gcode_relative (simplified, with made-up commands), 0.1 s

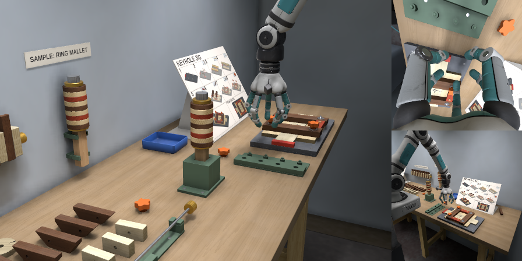R 509 -54 941, -1 0 -100, 78 -63 0, 66, tips 0 -38 147, 37 -12 147, 22 31 146, -28 38 146, -36 -12 147. Base. Camera 181 1109 1309, 42 -85 -32, -90 -44 -1

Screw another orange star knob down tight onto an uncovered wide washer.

G91 G1 X19.4 Y19.5 Z-2.8 A0.0 B-0.1 C8.0 S64.9
